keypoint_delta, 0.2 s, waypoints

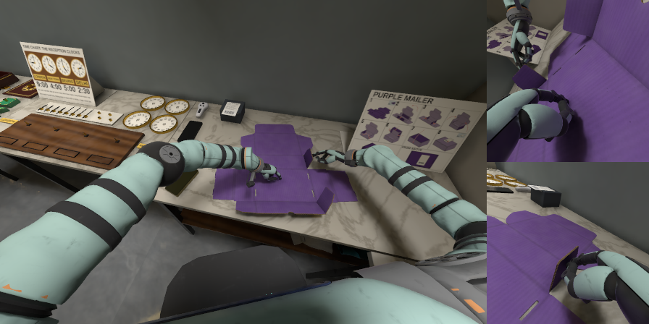R 331 562 403, -47 88 -12, -19 3 98, 0, tips 27 65 80, 23 90 103, 5 34 54. L 114 609 361, 6 100 2, -96 6 -26, 0, tips 28 -65 79, 24 -92 102, 5 -34 54. Base. Head -10 49. Camera 615, 1 80 60, 100 -1 0

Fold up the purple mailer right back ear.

R457502501529513506527512506t501500500i501500500m499500500 L506513499486499497486501497t500499500i499512504m500500500 B500500500
